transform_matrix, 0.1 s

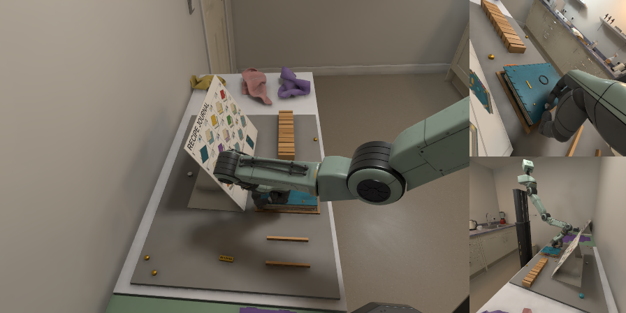R 522 -260 47, -3 -1 -100, -87 -49 3, 12, tips 21 33 129, 24 75 130, 8 54 77, -14 51 68. Base. Camera 499 372 817, 15 -73 -67, -99 -12 -8
matrix: 0.493 -0.869 -0.032 0.522 -0.870 -0.493 -0.012 -0.260 -0.005 0.034 -0.999 0.047; gripper: 0.012; thumb: 0.021 0.033 0.129; index: 0.024 0.075 0.130; middle: 0.008 0.054 0.077; ring: -0.014 0.051 0.068
base: 0.000 0.000 0.000

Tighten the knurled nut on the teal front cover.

matrix: 0.493 -0.869 -0.032 0.523 -0.870 -0.493 -0.011 -0.260 -0.006 0.033 -0.999 0.047; gripper: 0.014; thumb: 0.022 0.033 0.129; index: 0.023 0.079 0.130; middle: 0.008 0.052 0.086; ring: -0.013 0.050 0.074
